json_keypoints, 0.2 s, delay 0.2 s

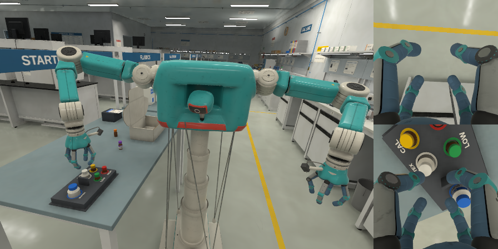R 278 -479 111, 0 1 -100, 100 9 0, 42, tips 0 -28 123, 27 0 123, 0 28 123, -28 0 123. L 379 417 102, -1 0 -100, -77 -64 0, 54, tips 0 34 123, 34 0 123, 0 -34 123, -33 0 123. Base. Camera 898 -52 538, -93 -2 -36, -4 100 4
{"right": {"points": [277.8, -480.3, 231.2, 247.0, -481.6, 111.2, 308.6, -475.8, 111.2], "thumb": [0.0, -27.6, 122.9], "index": [27.5, 0.0, 123.3], "middle": [0.0, 27.6, 122.9], "ring": [-27.5, 0.0, 123.2]}, "left": {"points": [379.9, 416.8, 221.8, 350.3, 393.6, 102.0, 407.2, 441.1, 101.7], "thumb": [0.0, 33.6, 123.1], "index": [33.5, 0.0, 123.4], "middle": [0.0, -33.8, 123.3], "ring": [-33.4, 0.0, 123.4]}, "base": [0.0, 0.0, 0.000]}

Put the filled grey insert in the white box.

{"right": {"points": [287.1, -475.6, 239.5, 257.2, -467.3, 119.5, 317.7, -480.6, 119.5], "thumb": [0.0, -27.7, 122.9], "index": [27.6, 0.0, 123.3], "middle": [0.0, 27.8, 122.9], "ring": [-27.4, 0.0, 123.1]}, "left": {"points": [380.1, 416.8, 221.7, 350.4, 393.7, 101.9, 407.4, 441.2, 101.5], "thumb": [0.0, 33.7, 123.1], "index": [33.6, 0.0, 123.3], "middle": [0.0, -33.9, 123.3], "ring": [-33.5, 0.0, 123.4]}}
